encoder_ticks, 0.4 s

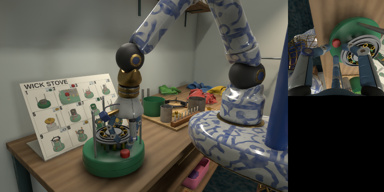R joints -63 28 -3 111 -10 40 95, 302 360 124, 12 -5 -99, 88 -45 13, 34, tips 0 -24 146, 22 12 146, -21 12 147. Torso joints 574. Base. Camera -51 717 394, 60 -76 -25, -78 -63 1
1332,2365,2013,3316,1940,2506,3123,34,0,-24,146,22,12,146,-21,12,147,574,0,0,2048

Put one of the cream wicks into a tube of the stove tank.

1380,2189,2029,3424,1958,2564,3022,23,0,-19,145,14,8,144,-12,7,144,574,0,0,2048
